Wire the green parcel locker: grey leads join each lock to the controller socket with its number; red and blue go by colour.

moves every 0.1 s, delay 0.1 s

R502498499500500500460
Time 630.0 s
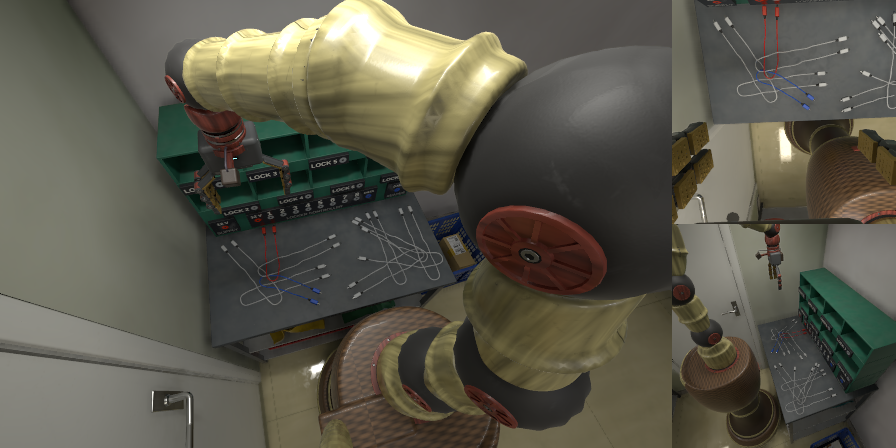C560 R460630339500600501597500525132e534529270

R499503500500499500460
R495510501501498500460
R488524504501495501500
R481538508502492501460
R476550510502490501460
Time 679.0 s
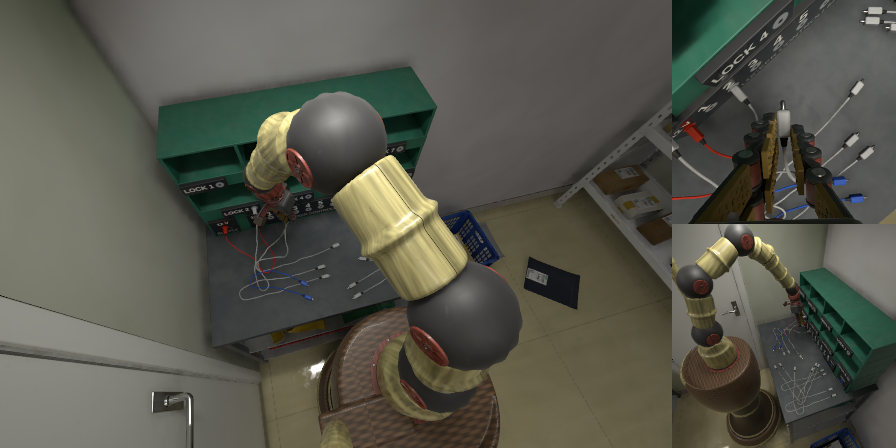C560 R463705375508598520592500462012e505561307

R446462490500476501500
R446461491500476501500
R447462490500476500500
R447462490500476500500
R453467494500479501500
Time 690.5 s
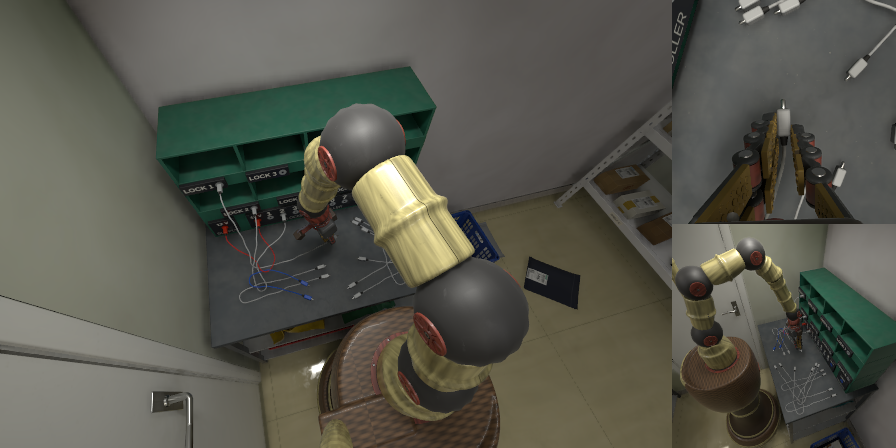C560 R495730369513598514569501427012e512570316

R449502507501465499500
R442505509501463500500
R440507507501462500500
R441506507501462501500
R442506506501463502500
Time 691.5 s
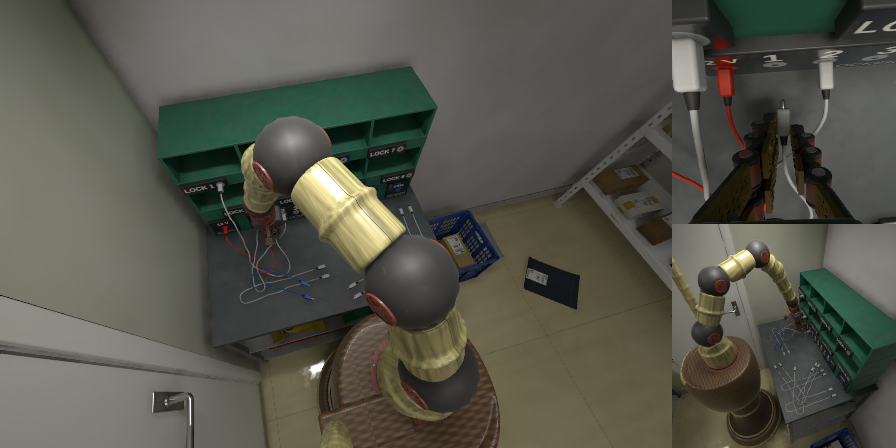C560 R448735379495597522597500525012e490580320

R498498509
hold
hold
R501498499
hold
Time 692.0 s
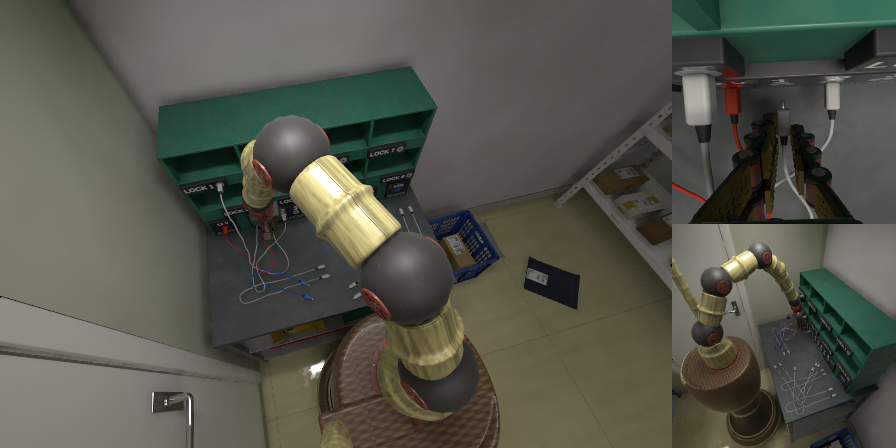C560 R446735381494597522597500525012e490581321

R501499501
R501499503500500501500
R500498504
R500498505
R499498505500499500500
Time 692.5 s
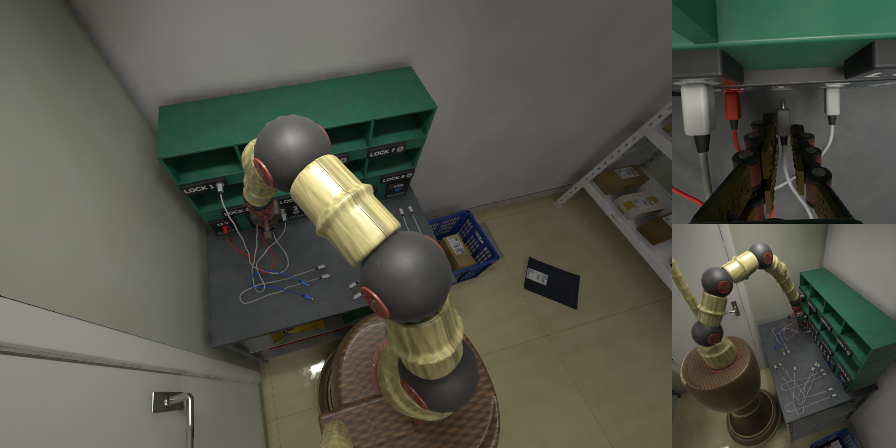C560 R446735383493597522597501525012e490581322

R499498505
R499498505
R500498505
R500498505
R500497506
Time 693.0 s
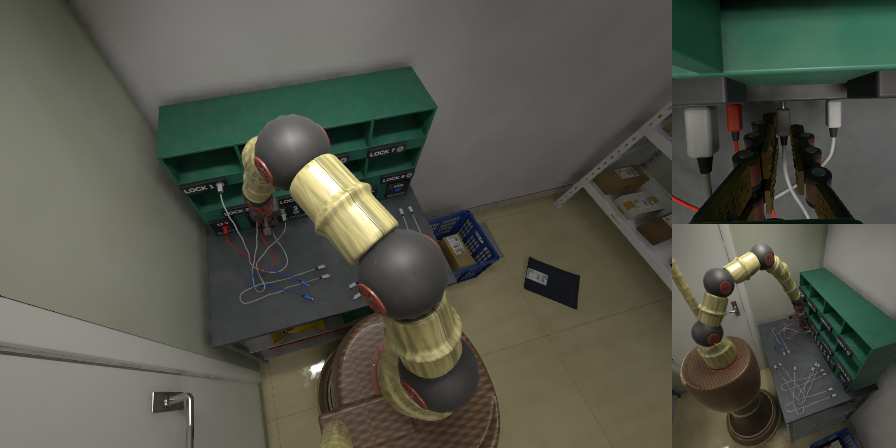C560 R445735385493597522597501525012e490582324

R499497507
R499496508
R498496509
R498496509
R498496511
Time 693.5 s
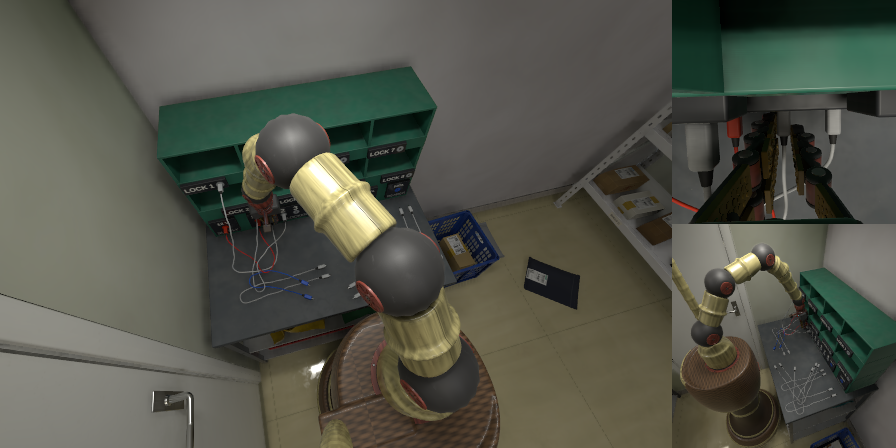C560 R445735388494598520597501526012e490583326

R497496513
R496495515
R501499501500500500500
hold
hold
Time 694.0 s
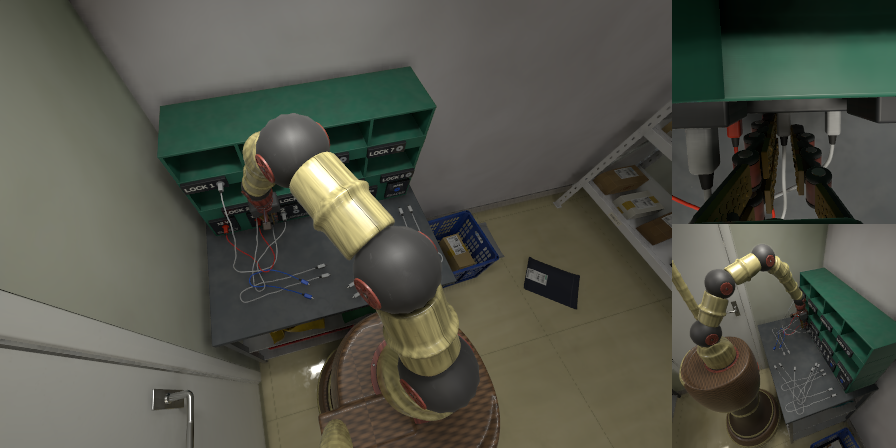C560 R445735389494598518596501526012e489584328

hold
R501499501
hold
hold
R502499499
R502499497
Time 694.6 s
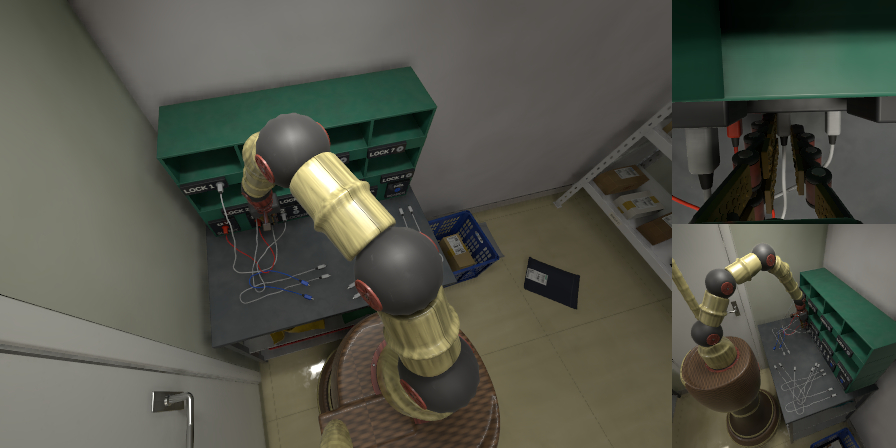C560 R445735387494598519596501526012e490583326

hold
hold
R502499497500500500513
hold
hold
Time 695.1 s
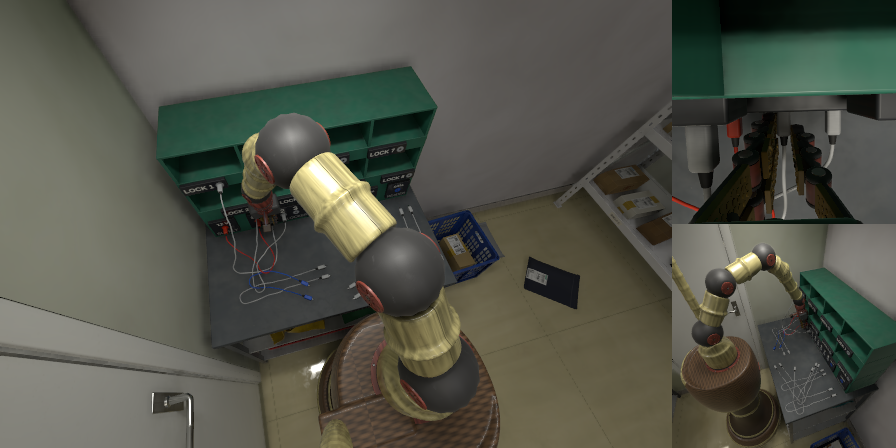C560 R445735386494598520596501526012e490583325

hold
hold
hold
R502498500
hold
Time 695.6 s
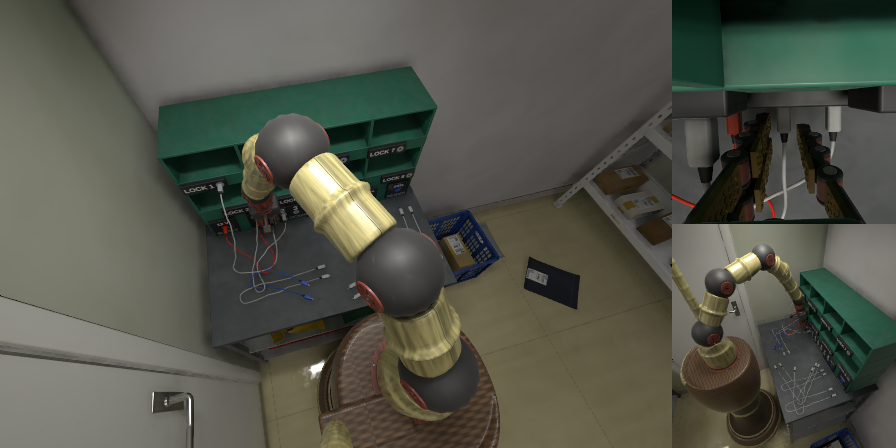C560 R445735386494598519596500526025e490583325

R502495497
R503488492
R508482489500499500500
R517480488500496500500
R532484494499492500500
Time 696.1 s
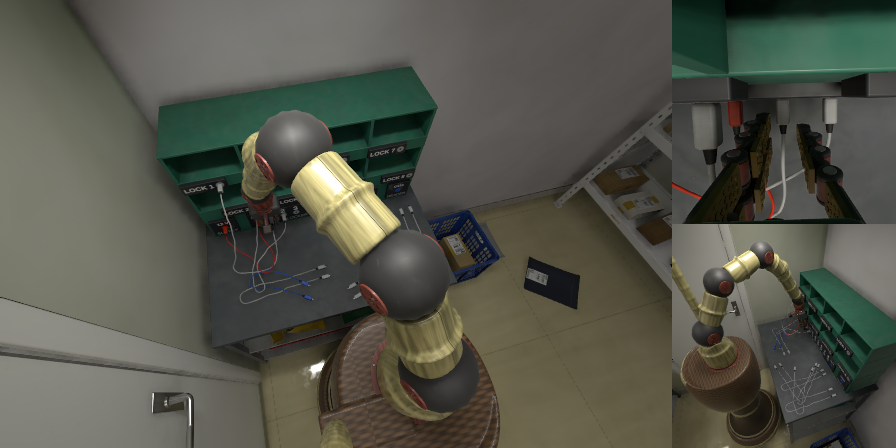C560 R447732384494598519596501527025e491579323

R548491504499487500500
R558497511499483500500
R563499513500482500500
R564498513500481500500
R565498513500480499500
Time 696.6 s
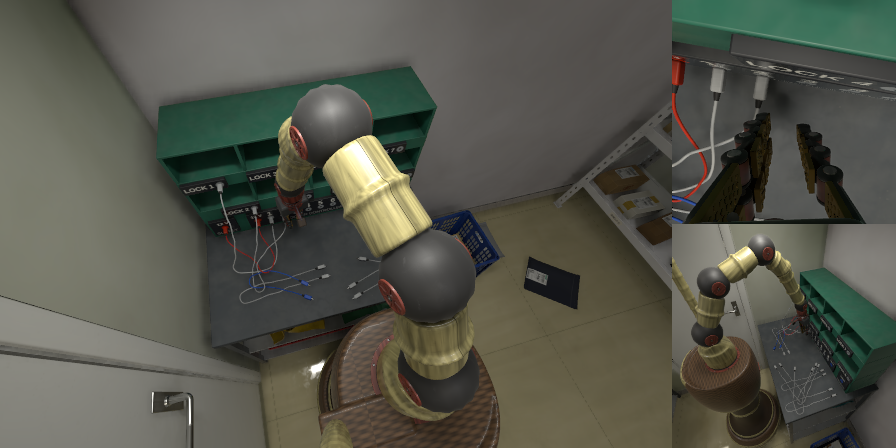C560 R473728386489598517586501551025e510571327

R565498512500480499500
R565498512500480499500
R565498513501480499500
R565499513501480499500
R558502511500483499500
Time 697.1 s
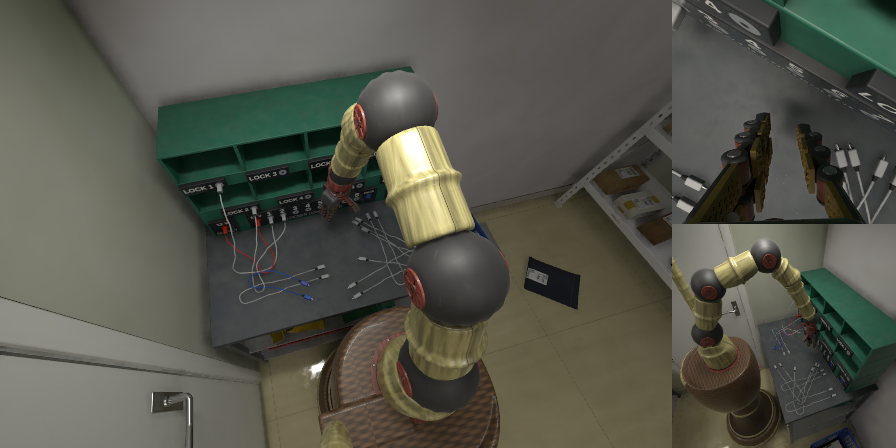C560 R503728393485598513566500575025e527571331

R546507508500486499500
R530512506500490499500
R514517502
R504514500
R500506499
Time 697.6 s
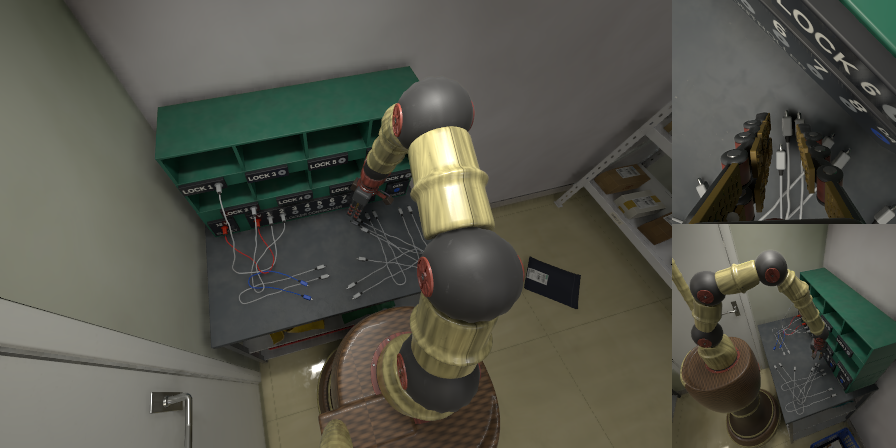C560 R523733397483598509549500587025e539576335

R500500498501500500500
hold
hold
hold
hold
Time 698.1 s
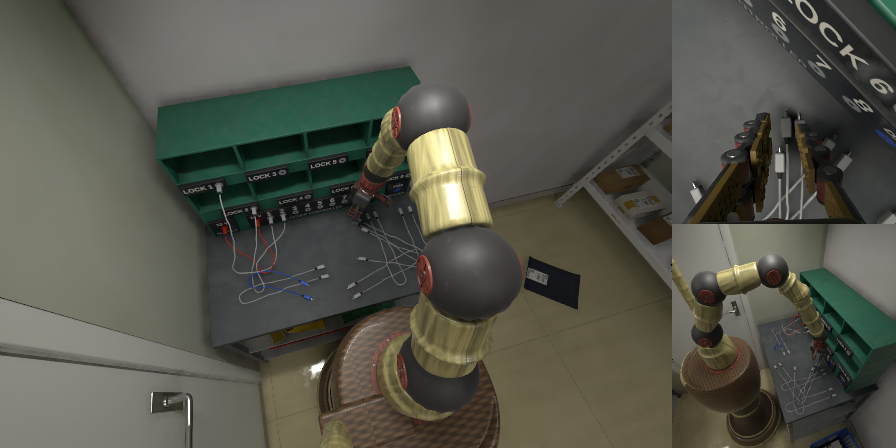C560 R523735397483598510549499587025e539578336

hold
hold
R500498498
hold
hold
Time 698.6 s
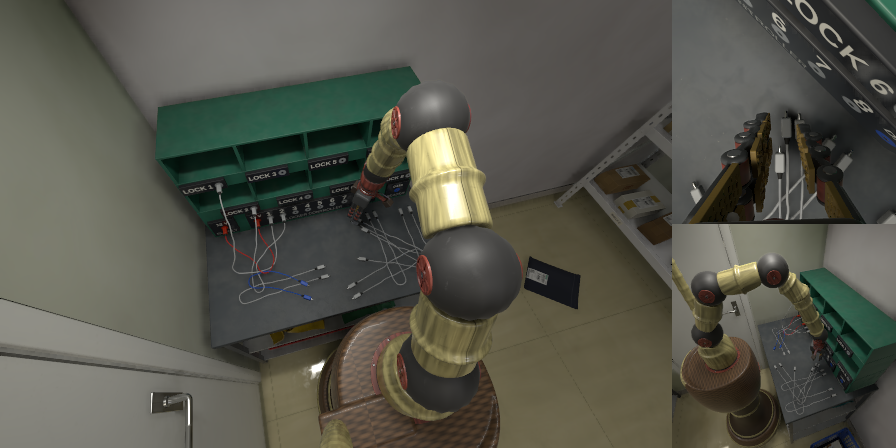C560 R523735397483598510549499587025e539578335

R500499499
R501500499
R505504496
R510509493
R515516488
R518520487
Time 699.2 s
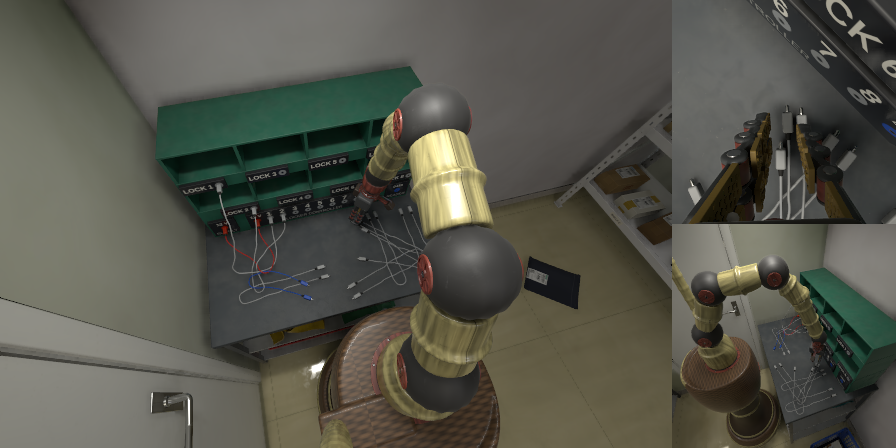C560 R525738395483598510549499587025e540579336

R516521487
R512518492
R507516495
R503514497
R500510501
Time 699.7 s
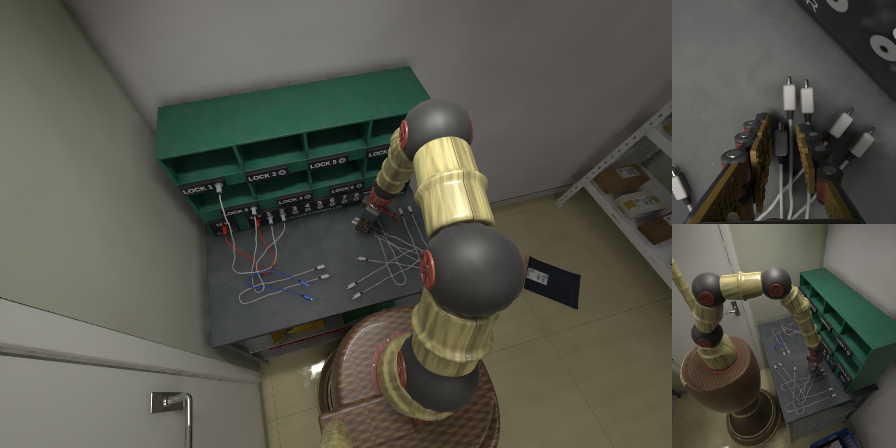C560 R531749391483598510549500587025e544586337

R498506503
R494502505
R490500505
R489499505
R490499504
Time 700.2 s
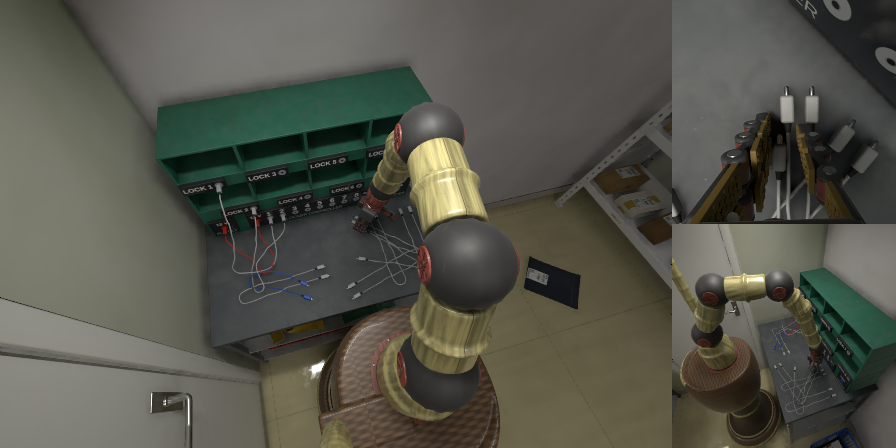C560 R528751393483598510549499587025e542590340

R494499502
R498498501
hold
hold
hold
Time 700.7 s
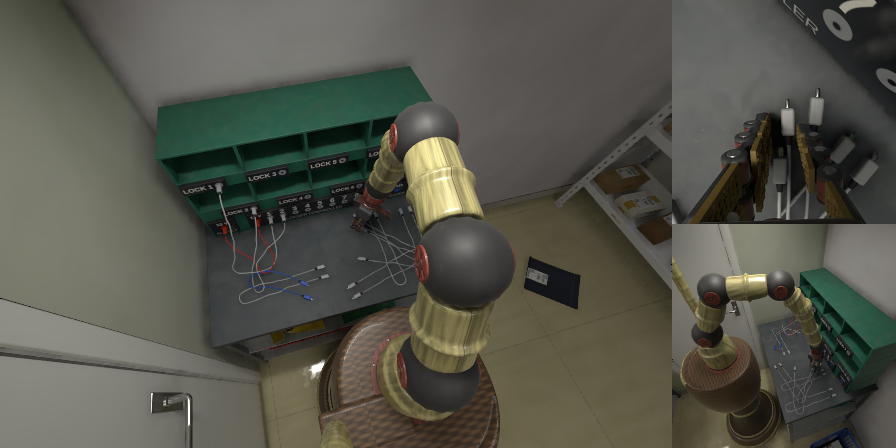C560 R526752394484598510549499587025e541590340

hold
hold
R500499499500501500475
hold
R501499499
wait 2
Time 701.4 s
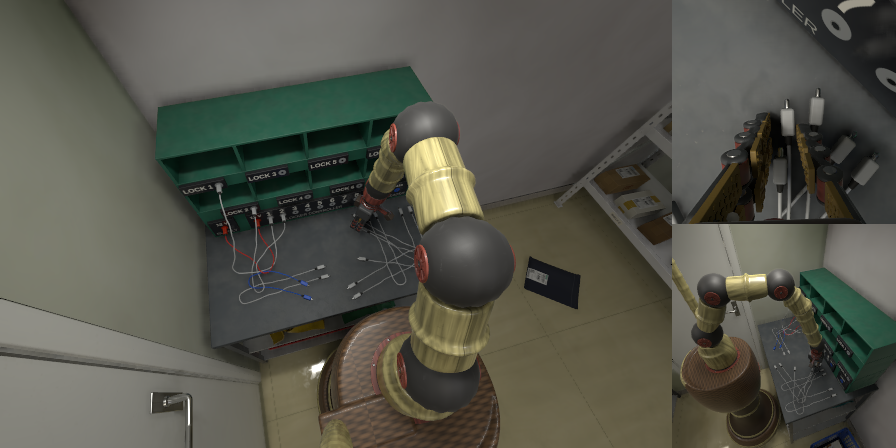C560 R526752394484598510550500587025e541590340

hold
hold
hold
hold
hold
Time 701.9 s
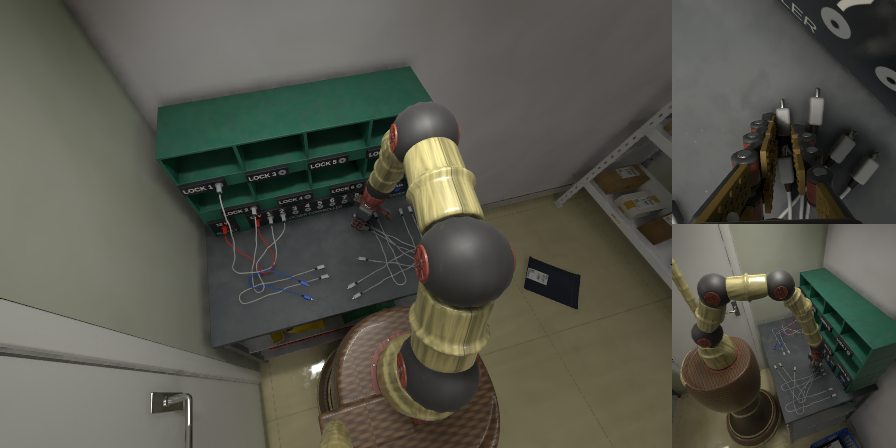C560 R527752394484598510550500587013e541590340

hold
hold
R500497499
R500490499
R500481499501502500500
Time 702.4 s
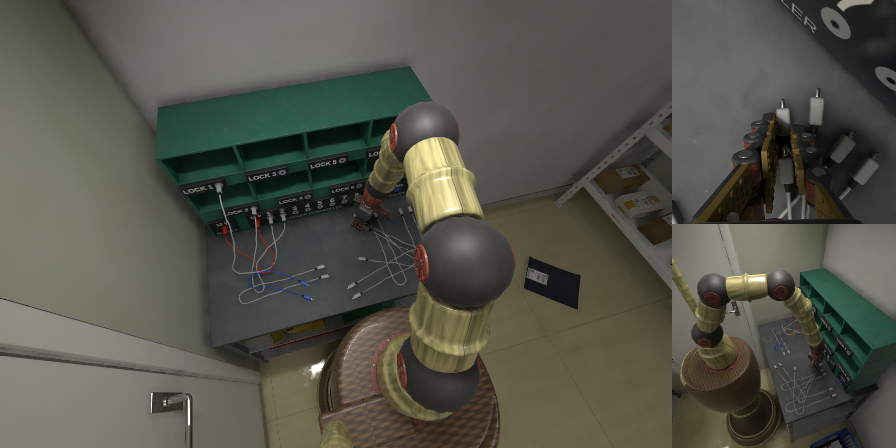C560 R527751394484598510550500587012e541589340

R498471498501508500500
R492466496500515500500
R477472493500519501500
R461484490500522501500
R447493486500524501500
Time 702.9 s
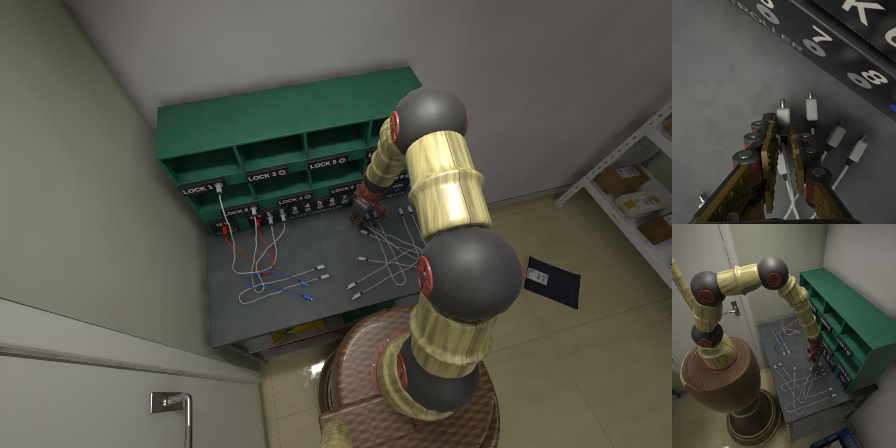C560 R522739394485598514564499576012e537579335

R442495486501525501500
R457496488501519501500
R477497493500511501500
R490497497499506501500
R493497497500505501500
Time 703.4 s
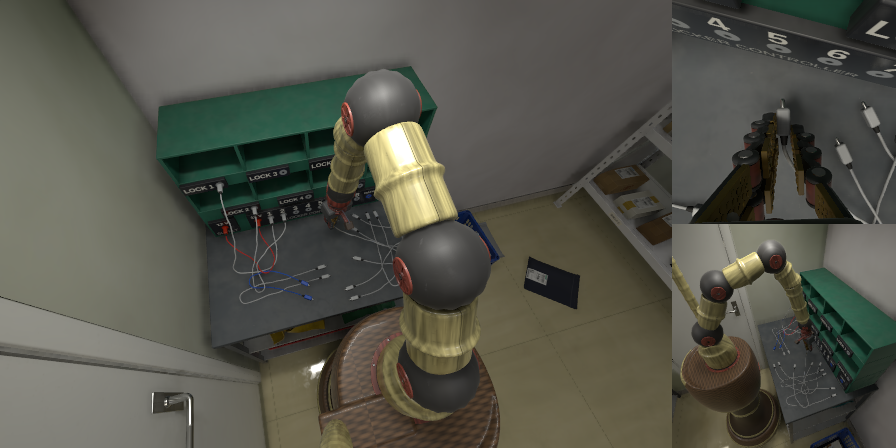C560 R501737388490598520587498550012e521573335

R491498497500505501500
R490498496500505501500
R489498496500505500500
R491498496501505500500
R491498497501505500500
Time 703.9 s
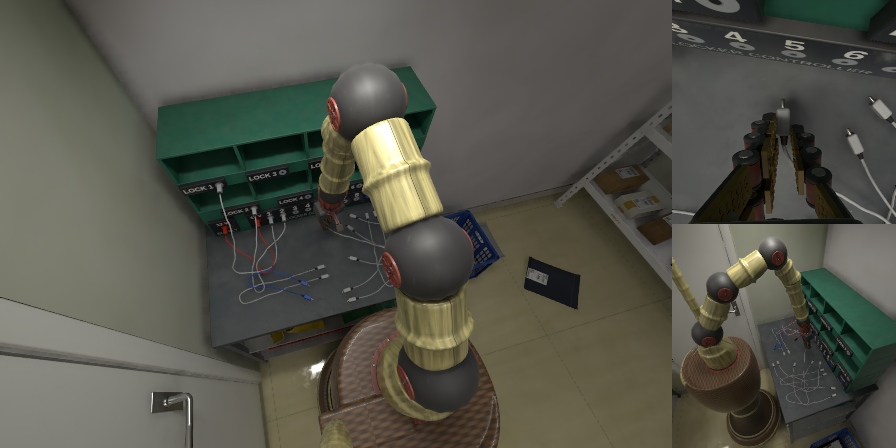C560 R495736387491598520591500542012e515571337

R490497497500505500500
R489497497500506499500
R482497500501509499500
R474496503502512499500
R476495509502510499500
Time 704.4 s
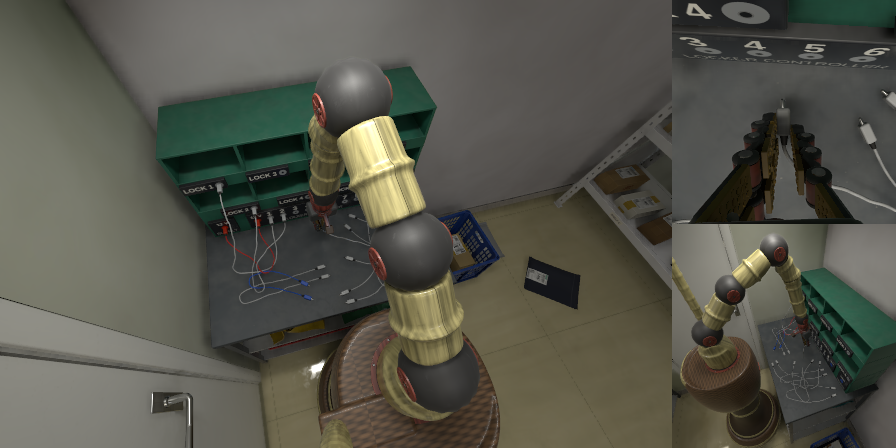C560 R487736386492598521595501531012e508572334

R485497511
R495499510
hold
Re501507494
R501498498501500500500
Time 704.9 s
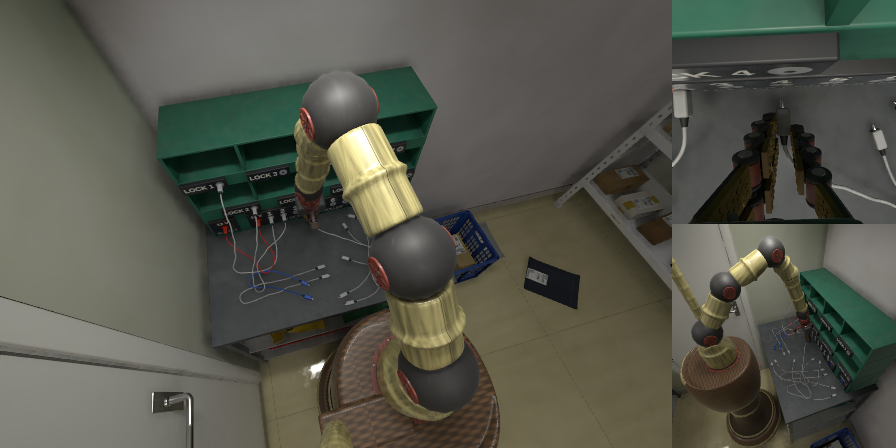C560 R482736390494597522597500525012e507573335

hold
hold
hold
hold
R502498499
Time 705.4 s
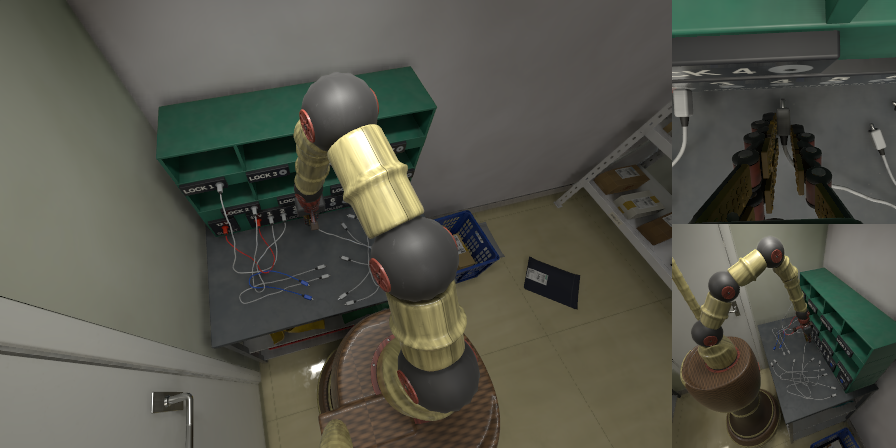C560 R481735390494597523597500525012e506574334

R502498498500500500500
R501498499
R500499501
R499499503
R499499504499500500500
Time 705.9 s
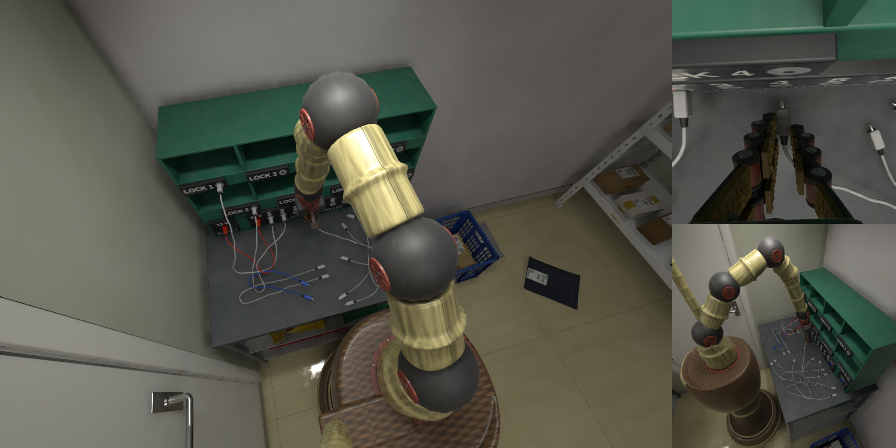C560 R481735391494597523597500525012e506574335

R499498505
R499498505
R499498504
R499498504
R499497505
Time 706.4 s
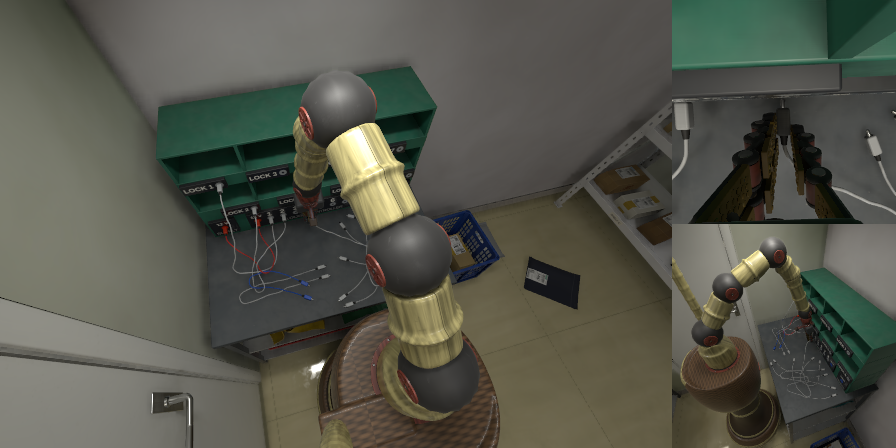C560 R480735393495597522597500525012e506574336

R499497506
R499497507501500501500
R498496508
R498496509
R498496509
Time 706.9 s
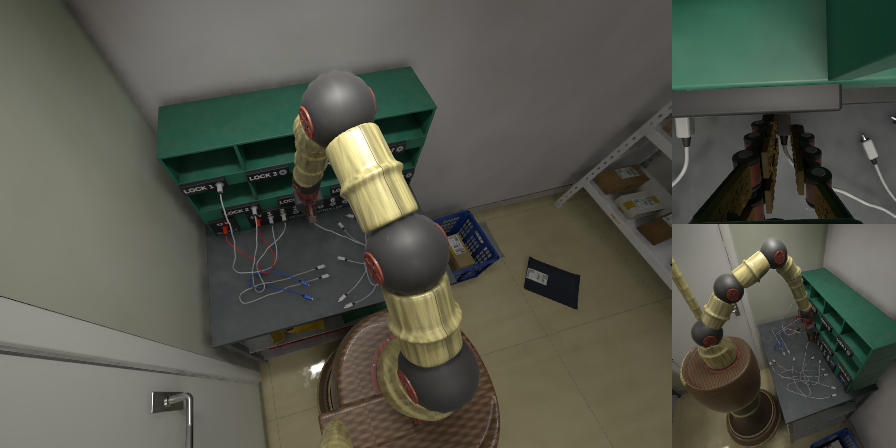C560 R480735396495598521597500525012e506575338

R498495510
R497495513
R496495515
R495495517
R501498500502500501500
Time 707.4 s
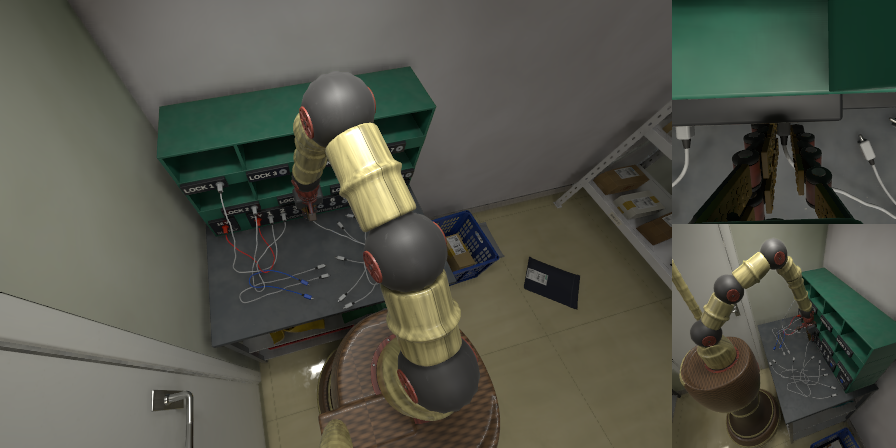C560 R480735398495598519597500526012e505576340

hold
R501498500
hold
R500498501501501500500
hold
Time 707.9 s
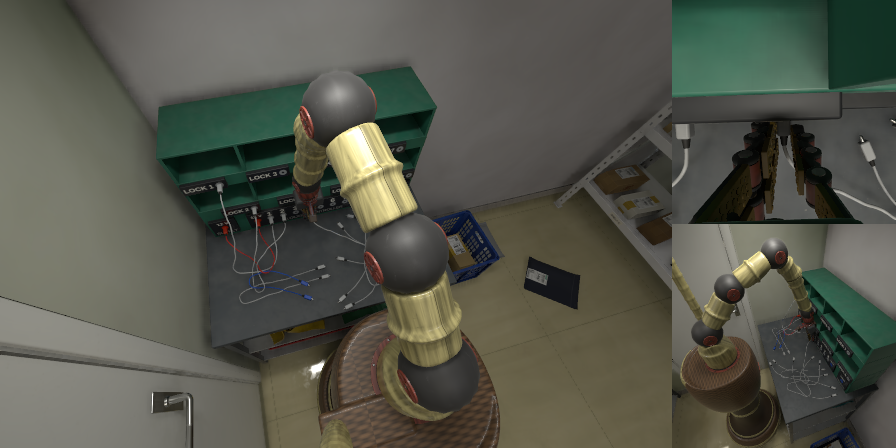C560 R480735396495598520597500526012e506575338

R500497500502501501500
R501497498
R501496497
R501496497
hold
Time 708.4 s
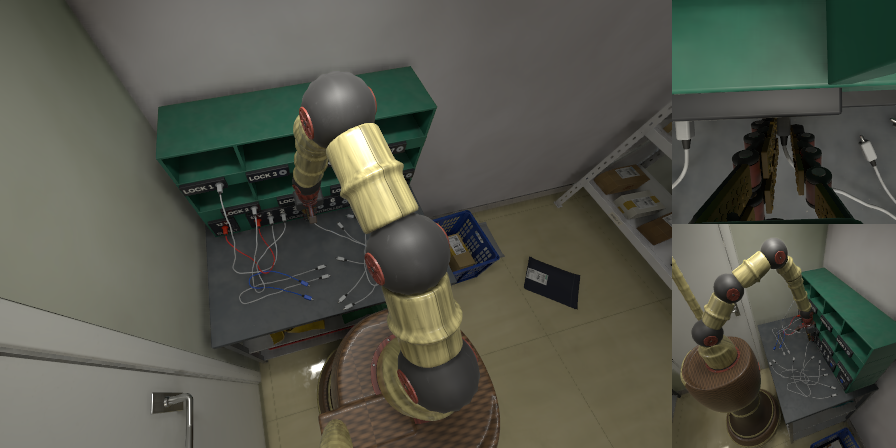C560 R480735395494597522597500525012e506575337

hold
R501498498
hold
hold
hold
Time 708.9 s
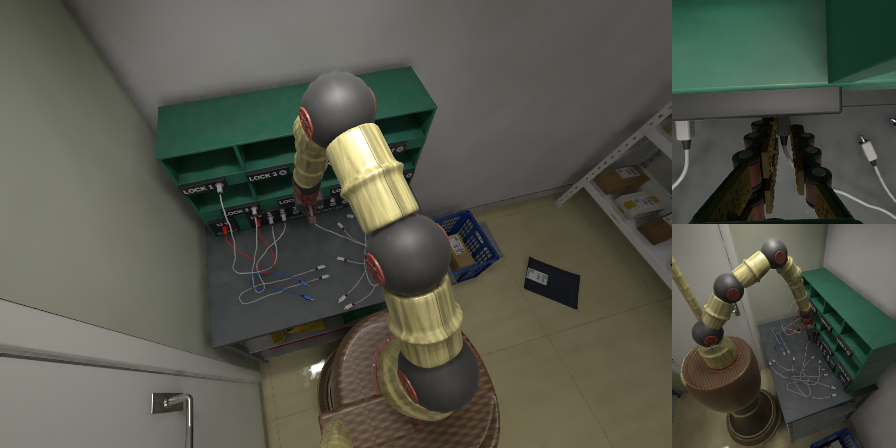C560 R480736395494597522597500525012e506575337

R501498498500500500513
hold
hold
hold
hold
hold
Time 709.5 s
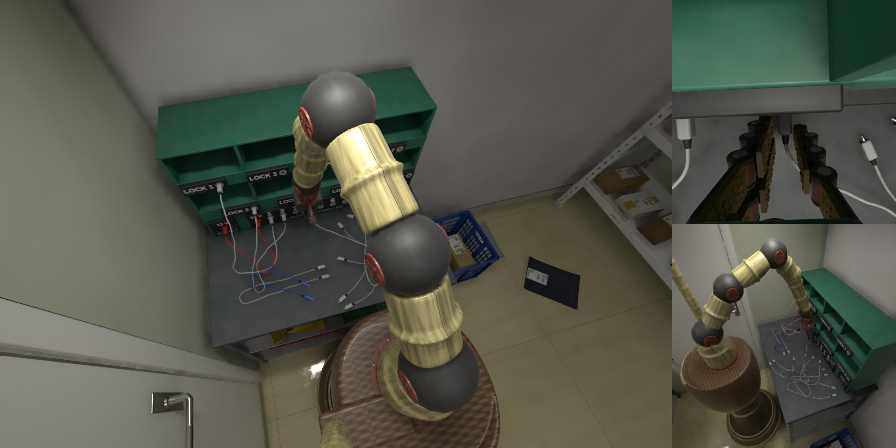C560 R480735395494597522597500525022e506575337

R502496497
R503489492
R507481486
R517475482499500500500
R530472480497500499500
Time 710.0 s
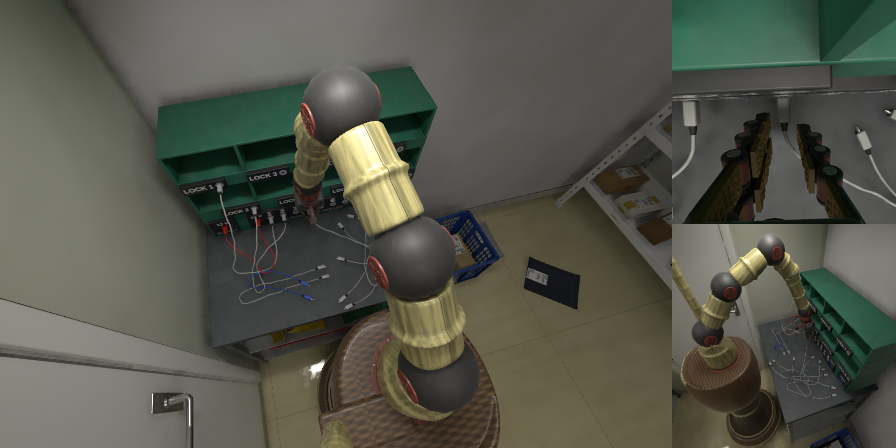C560 R482731391494597522597500525025e507571334

R546472481496500499500
R557472482494500499500
R563473482493500499500
R563471483494500498500
R563472482494500498500
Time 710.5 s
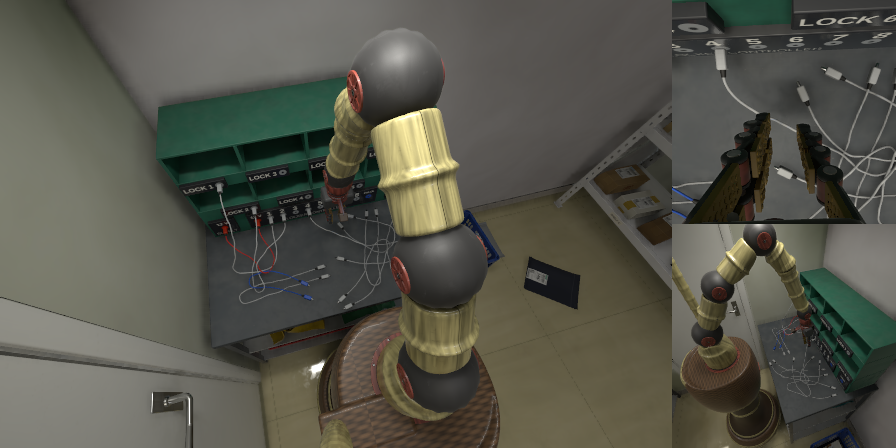C560 R510716381496599513597501525025e526554326

R561472483494500498500
R560473484493500498500
R554476485494500497500
R541482489496500498500
R525488493497500498500
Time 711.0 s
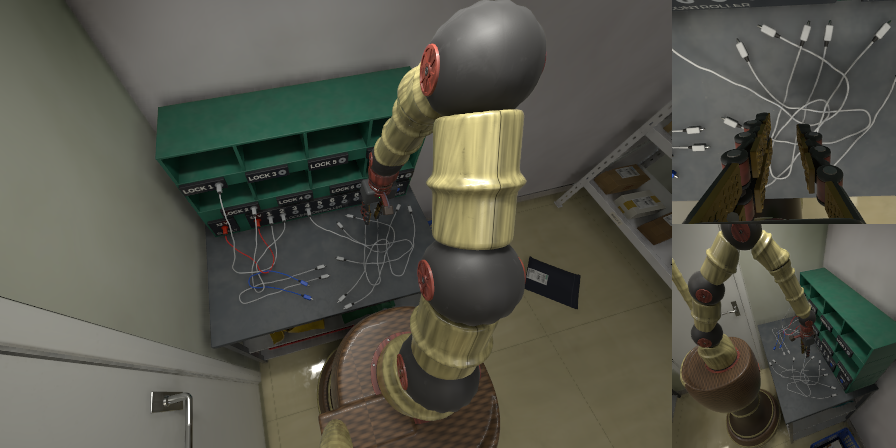C560 R536704374498600504597501525025e541545317

R512494497
hold
hold
hold
hold
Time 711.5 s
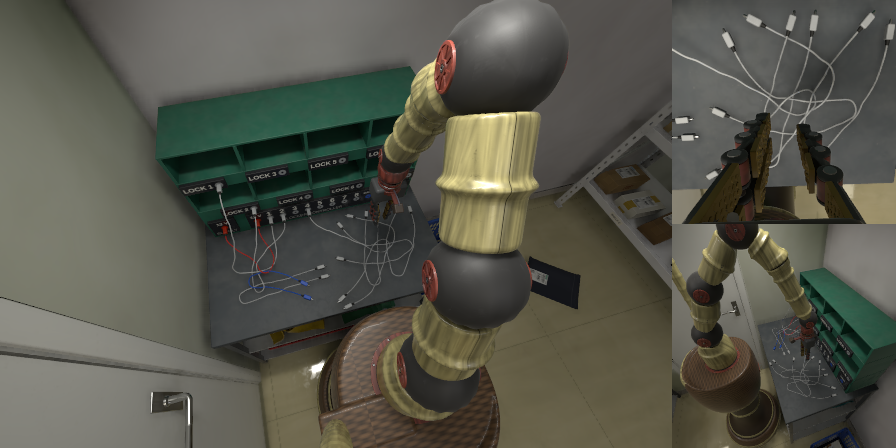C560 R540702373499600503597500525025e543544316

hold
R502498499
hold
hold
hold
R496502502501499500500
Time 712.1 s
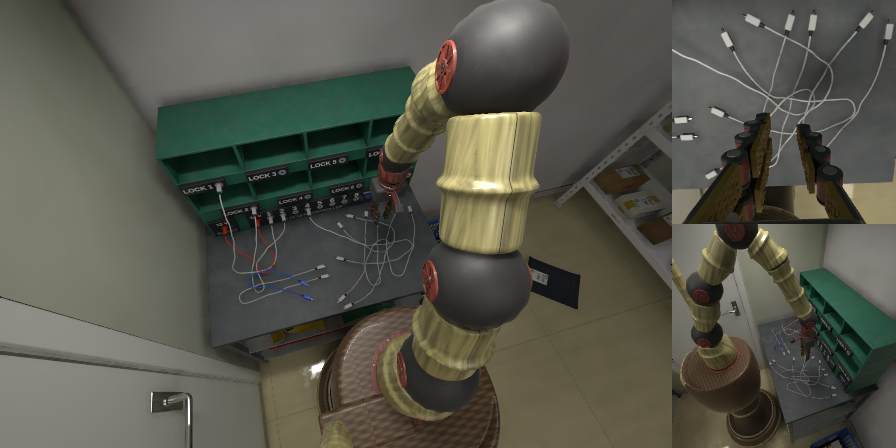C560 R540702373499600503597500525025e543544316

R489508507502497501500
R478517514503494501500
R469524520504492501500
R463529525505490502500
R459531527505489502500
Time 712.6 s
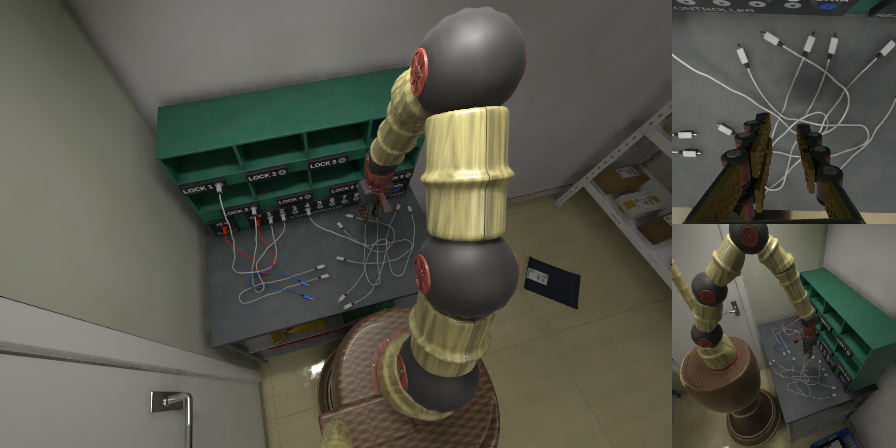C560 R530711380498600507594500534025e539549323

R458532527505489503500
R459533526506489503500
R466532523506489503500
R474531517505490503500
R485525510504493503500
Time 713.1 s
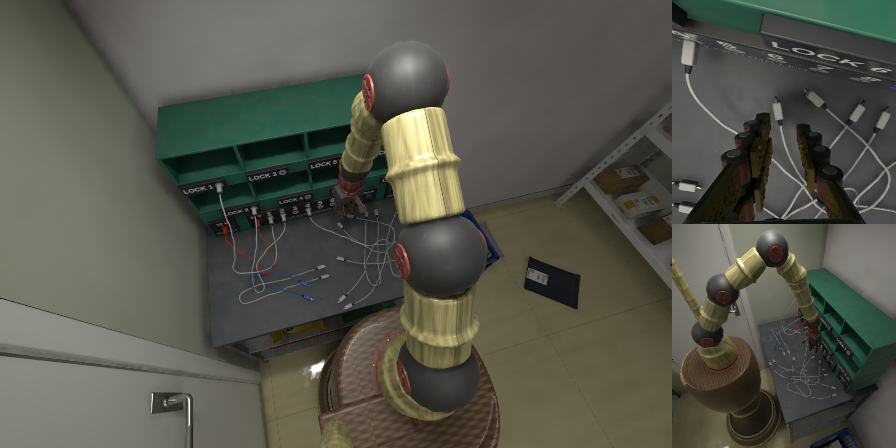C560 R510730394492599514585499553025e527567338

R495518504503496503500
R500508500502498502500
hold
hold
hold
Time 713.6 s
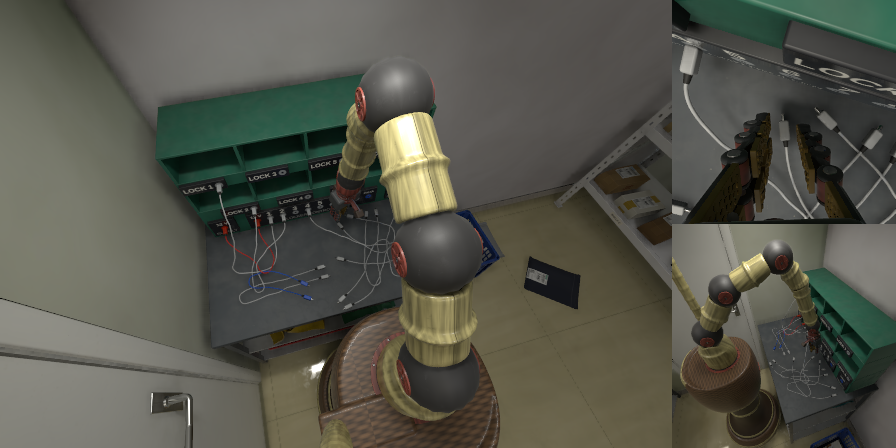C560 R508735395489598517583499556025e526572340

hold
hold
R504506496500499500500
R506514493500498500500
R508523489500496500500
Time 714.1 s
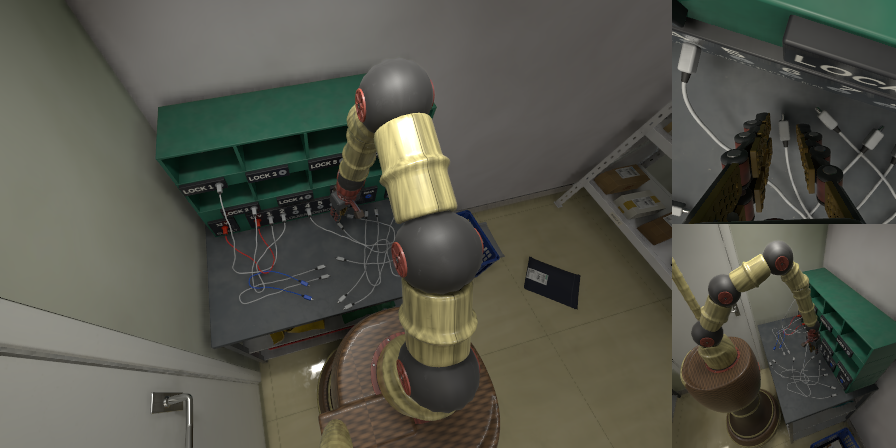C560 R508737395489598516582499557025e526573341

R509526489500496501500
R507524491500497501500
R504519495
R502515498
R501514498500500500475
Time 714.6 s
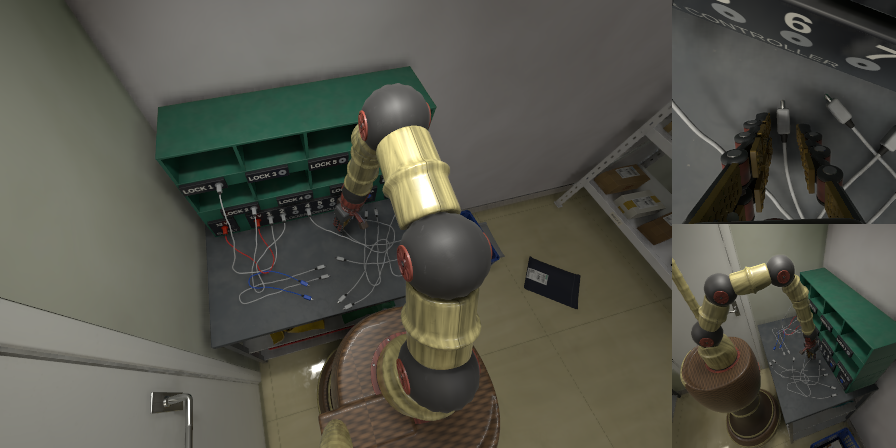C560 R511749391488598515580500560025e527583342

R501508499
hold
hold
hold
hold
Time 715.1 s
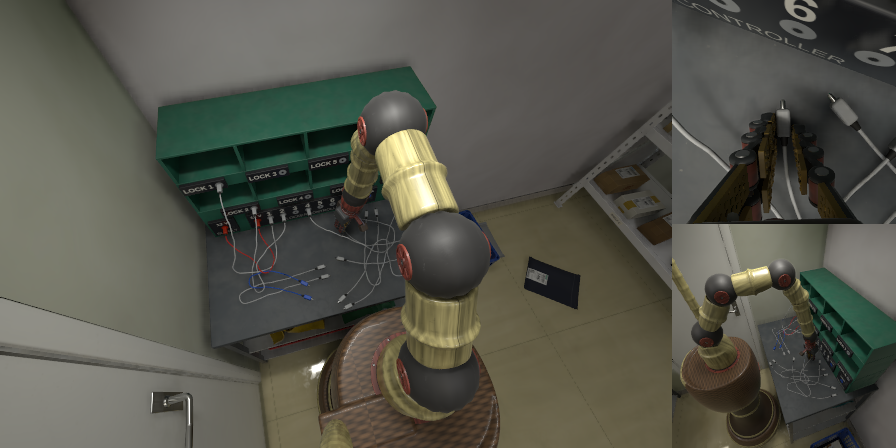C560 R511752391488598515580500560013e528587343

hold
hold
hold
hold
hold
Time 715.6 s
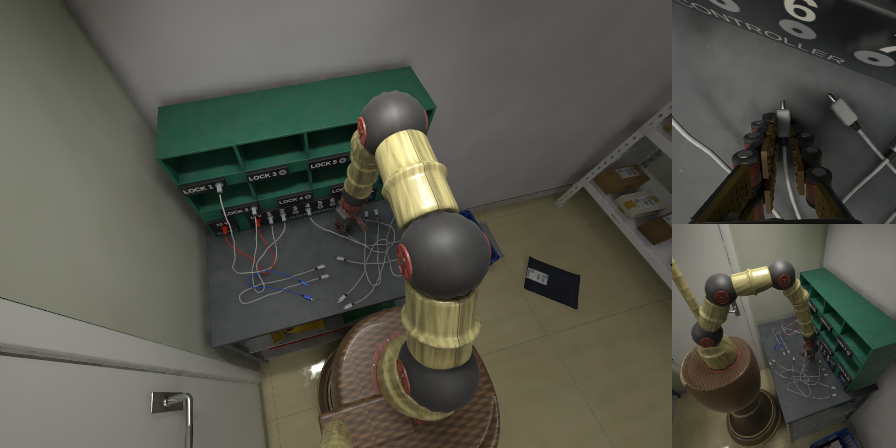C560 R511752391488598515580500560012e528587343

hold
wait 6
R501494499
R501486498
R500474498501505500500
R498466497501513500500
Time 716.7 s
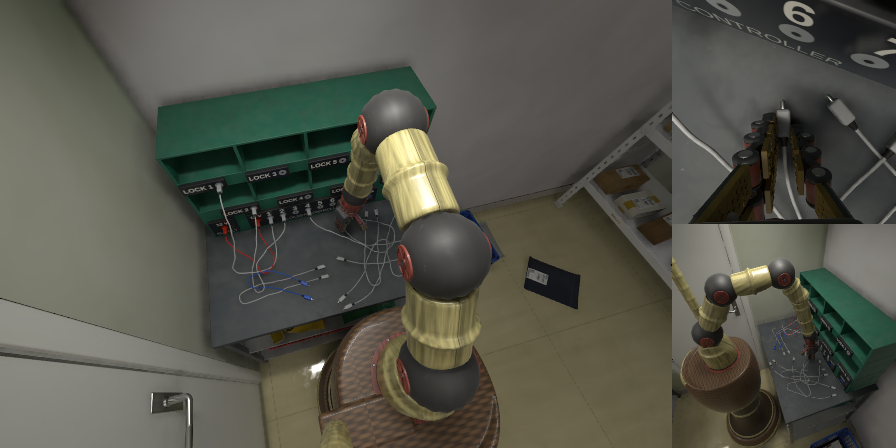C560 R511750391488598516580500560012e528585342

R488468495501518501500
R476479492501518501500
R468488491501517500500
R467492497501515500500
R470494503501513500500e479501500
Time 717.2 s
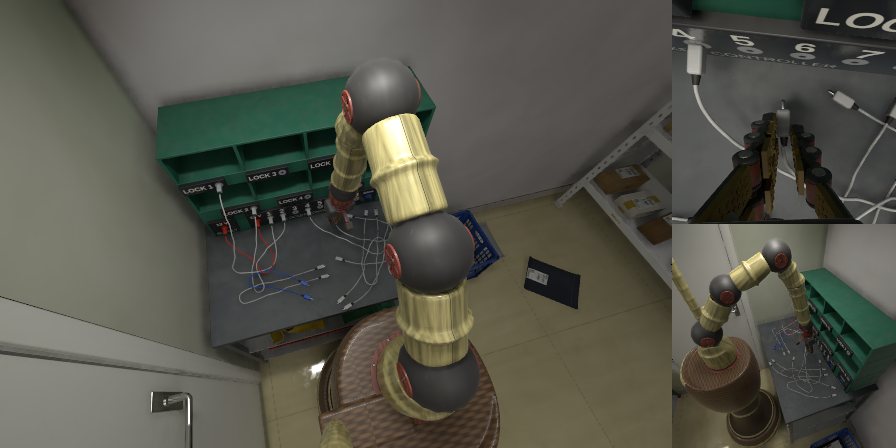C560 R501737389493597521594500534012e516571341

R480495510500508500500e483504499
R486494515e489506500
R489497510e508531459
Re508530459
Re509529459
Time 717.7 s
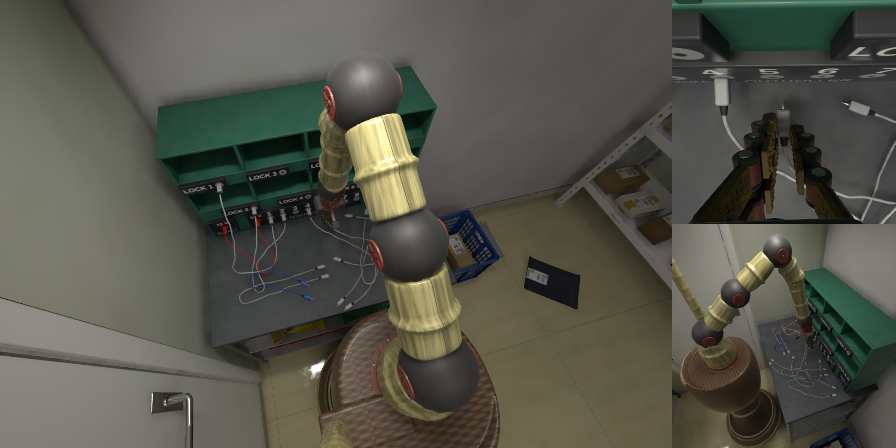C560 R496735393494597524596499528012e514570341

Re511529459
R492500497497502501500e512528459
Re514528459
Re515527459
Re516527459
